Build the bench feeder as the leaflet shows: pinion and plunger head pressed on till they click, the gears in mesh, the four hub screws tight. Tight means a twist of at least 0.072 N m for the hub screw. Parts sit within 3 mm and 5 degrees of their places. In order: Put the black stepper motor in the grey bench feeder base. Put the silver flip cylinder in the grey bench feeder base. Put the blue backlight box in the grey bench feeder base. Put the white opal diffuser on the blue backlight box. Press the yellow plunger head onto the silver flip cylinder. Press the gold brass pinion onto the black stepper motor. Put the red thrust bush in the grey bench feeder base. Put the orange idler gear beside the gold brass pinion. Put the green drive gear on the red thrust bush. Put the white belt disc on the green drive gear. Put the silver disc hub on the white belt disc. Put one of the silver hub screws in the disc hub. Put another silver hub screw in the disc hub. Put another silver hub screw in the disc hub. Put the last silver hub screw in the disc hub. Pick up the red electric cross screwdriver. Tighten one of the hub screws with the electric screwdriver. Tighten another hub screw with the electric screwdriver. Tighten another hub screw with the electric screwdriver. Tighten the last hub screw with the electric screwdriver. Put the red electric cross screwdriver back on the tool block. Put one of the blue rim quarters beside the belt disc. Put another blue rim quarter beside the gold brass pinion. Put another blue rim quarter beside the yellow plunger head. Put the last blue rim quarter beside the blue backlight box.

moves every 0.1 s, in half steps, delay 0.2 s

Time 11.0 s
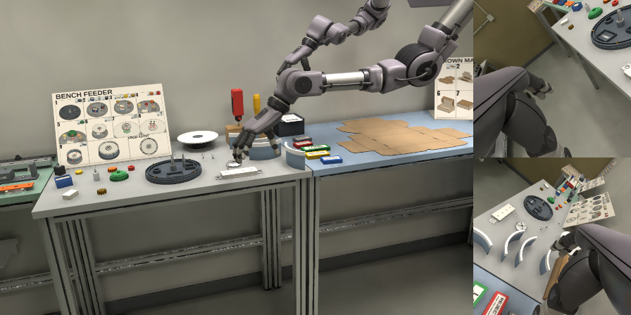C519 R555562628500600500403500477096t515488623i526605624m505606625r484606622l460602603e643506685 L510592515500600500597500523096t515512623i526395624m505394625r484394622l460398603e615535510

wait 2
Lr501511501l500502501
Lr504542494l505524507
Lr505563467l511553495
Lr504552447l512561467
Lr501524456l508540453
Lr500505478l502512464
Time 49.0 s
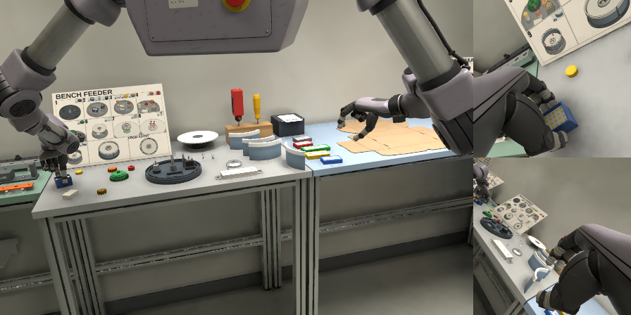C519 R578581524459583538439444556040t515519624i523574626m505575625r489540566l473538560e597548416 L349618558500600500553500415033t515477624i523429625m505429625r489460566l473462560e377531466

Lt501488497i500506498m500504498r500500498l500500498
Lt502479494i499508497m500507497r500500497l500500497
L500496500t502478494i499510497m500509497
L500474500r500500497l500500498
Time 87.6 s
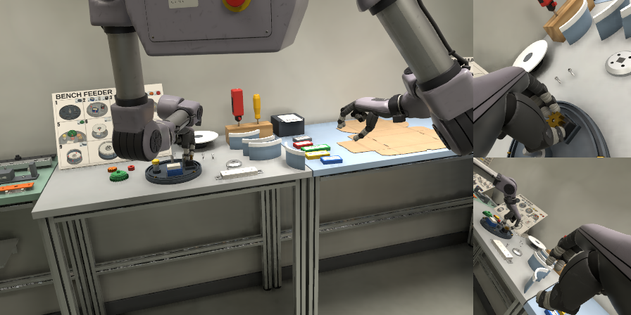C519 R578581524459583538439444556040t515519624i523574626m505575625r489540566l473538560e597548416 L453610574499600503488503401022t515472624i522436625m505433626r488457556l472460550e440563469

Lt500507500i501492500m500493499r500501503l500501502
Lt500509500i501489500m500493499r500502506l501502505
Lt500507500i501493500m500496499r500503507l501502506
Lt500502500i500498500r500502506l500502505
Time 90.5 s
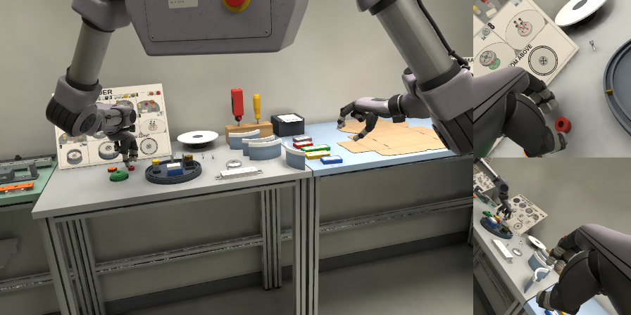C519 R578581524459583538439444556040t515519624i523574626m505575625r489540566l473538560e597548416 L399618586500600500489500401037t515479624i523428625m505427625r489460566l473462559e401549484

Lt500498501i500502500m500502500
Lt501492499i500506499m500505499r500500499l500500499
Lt501484496i499510498m500509498r500500497l500500497
Lt502475492i499515496m500513496
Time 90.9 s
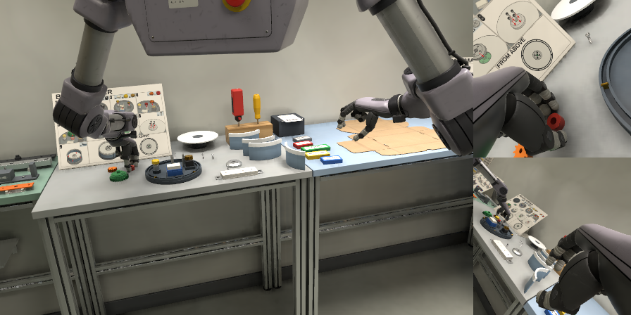C519 R578581524459583538439444556040t515519624i523574626m505575625r489540566l473538560e597548416 L399621586500600501489501401033t515477624i523429625m505429625r489460566l473462559e403549485

Lt502477492i499513497m500512496r500500497
Li499513496m500510496r500500497l500500498
L500496500i499514496m500510496l500500498
L503474498t502479492m500511496r500500497l500500498
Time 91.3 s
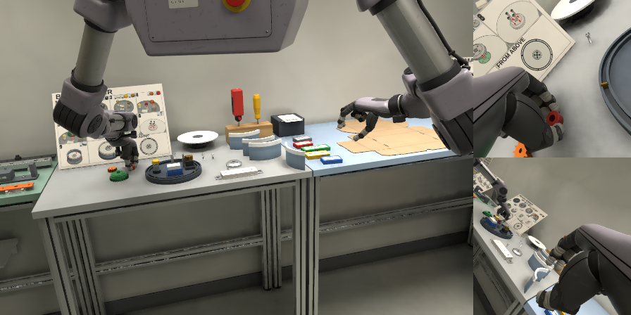C519 R578581524459583538439444556040t515519624i523574626m505575625r489540566l473538560e597548416 L399621586500600500489500401015t516467622i522436625m505437624r489460563l473462556e403549485

L510452497i499514496l500499498
L537446486r500499497l500499498
L567446476
L588454467m500510496r500499498l500499498
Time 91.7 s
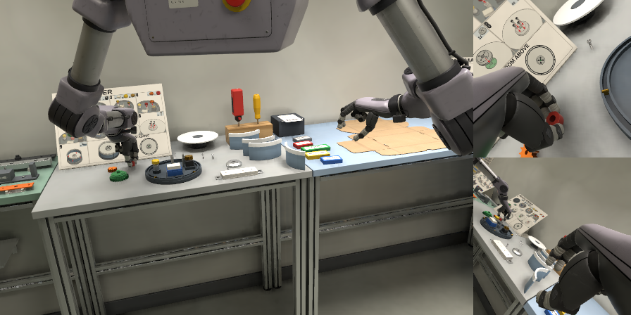C519 R578581524458583538439444556040t515519624i523574626m505575625r489540566l473538560e597548416 L400616586500600501489501401015t515467623i522437625m505437624r489460560l473462554e400548483

L594462468
L597464468499502498500r500499498
L598464467
L593472466
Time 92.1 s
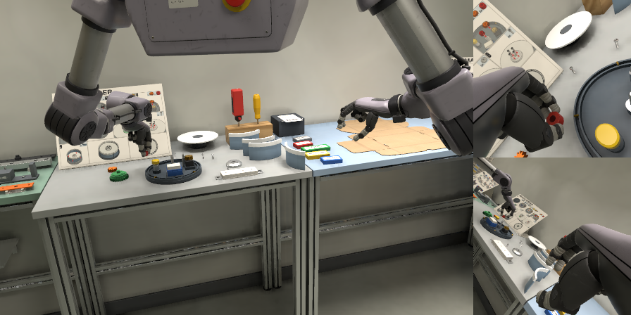C519 R578581524459583538439444556040t515519624i523574626m505575625r489540566l473538560e597548416 L419605579500600501489501401015t515467623i522437625m505437624r488459557l472461552e406554473

L579484472
L551508484
L525526493
L506520498
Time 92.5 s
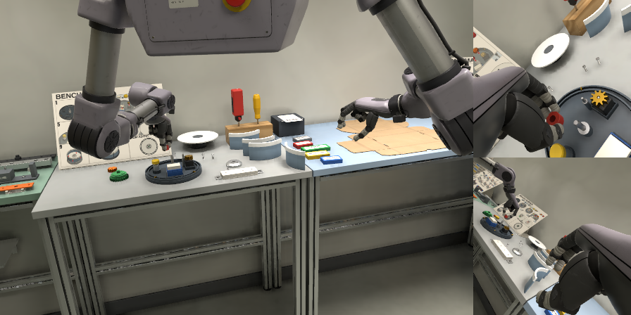C519 R578581524459583538439444556040t515519624i523574626m505575625r489540566l473538560e597548416 L438600572500600501489501401015t515467623i522437625m505437624r488458556l472460551e421560468

L502508499
hold
hold
L499504496504500495500
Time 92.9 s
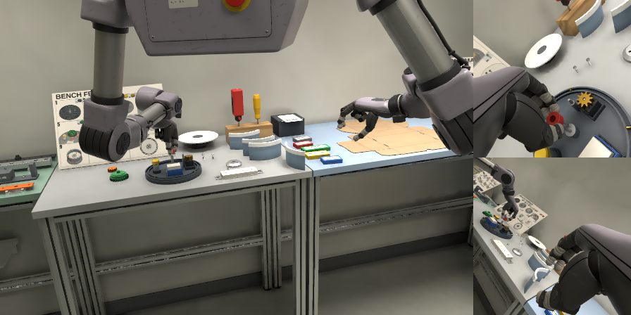C519 R577581524459583538439444556040t515519624i523574626m505575625r489540566l473537560e597548416 L440603571500600500488500401015t515467623i522437625m505437624r488458556l472460551e422560467

L498508494507500492500
L498508494
L500506500
L501508502
